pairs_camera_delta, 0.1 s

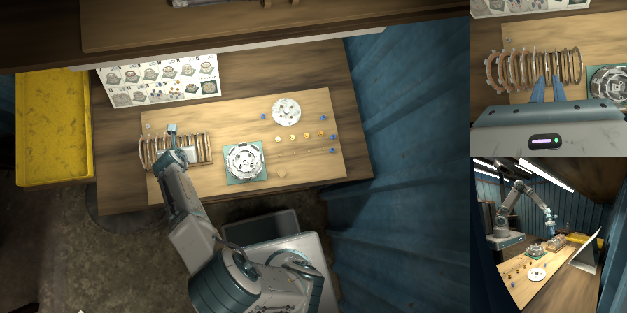R -174 -20 976, -5 -21 98, 99 -14 3, 14. Base. Camera 1128, 0 -19 -98

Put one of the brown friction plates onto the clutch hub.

position x=-11 y=+0 z=+3 rotation rx=+0.0 ry=+0.0 rz=+0.1 | base forward=+0 left=+0 turn_left=+0.0
